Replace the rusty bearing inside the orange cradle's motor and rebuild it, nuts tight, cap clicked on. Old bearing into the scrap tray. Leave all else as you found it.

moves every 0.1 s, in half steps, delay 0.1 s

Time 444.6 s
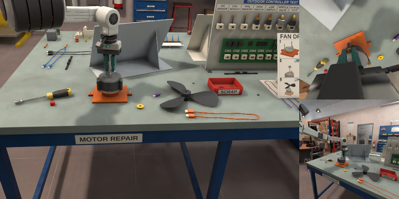C531 R461624522500600500599500487019e399552468

R501442499500500500525e489464503
R506424494
R515420483500498500500
R526428469500494500500
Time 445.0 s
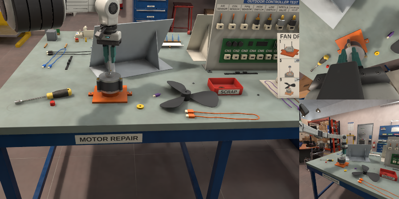C531 R461612522500600500599500487021e397545469

R542456454500492500500
R558490439500490500500e513498507
R564524431499488499500e518514507
R564546431499488499500
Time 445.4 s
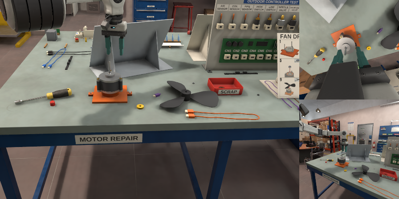C531 R471603511500600500600500493044e399542471

R562560435500490500500
R558568436500490500500
R555574439499490499500
R552580442499490499500e537550501
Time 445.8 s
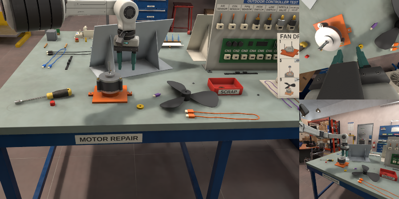C531 R483616497500600500600500502044e406552472

R548580449500492500500e540546501
R542578454500492500500e538548497
R532572464500494500500e533546494
R523562475500496500500e524536493
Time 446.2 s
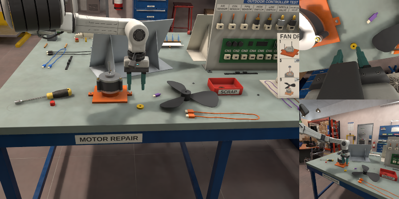C531 R493633486500600500600500508044e414562471

R516546485
R509530492
R501514499
R499504499
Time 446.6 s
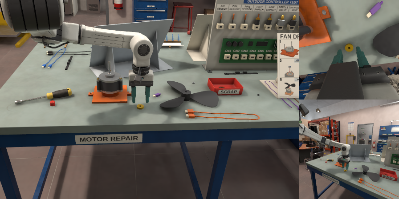C531 R496642484500600500600500509044e416566470

hold
hold
hold
R501512501500498500500
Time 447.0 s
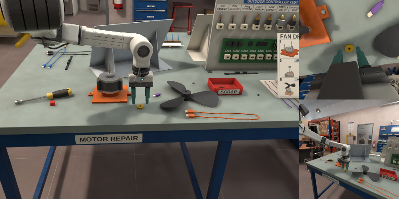C531 R496642483500600500600500509044e416566470

R501526501
R500530500
R499524501
R500514500
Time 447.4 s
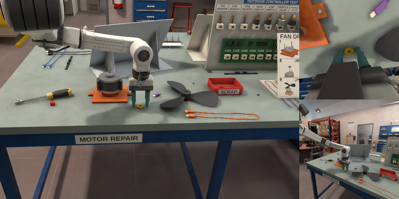C531 R496648484500600500600500510044e417569469

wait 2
R500500500500500500460
R500500500500500500460
R500500500500500500460
hold
